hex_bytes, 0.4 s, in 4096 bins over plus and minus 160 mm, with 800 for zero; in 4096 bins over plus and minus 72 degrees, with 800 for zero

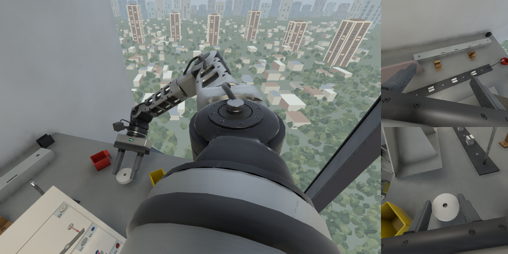R -214 443 324, -21 58 -79, -97 0 26, 53. L -482 126 -215, -51 70 51, 71 0 71, 110. Base. Head -75 38. Camera 1252, 0 62 79, 100 0 0

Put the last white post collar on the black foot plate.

8828427D87EA80D81392E800800800800800800000800800800800800
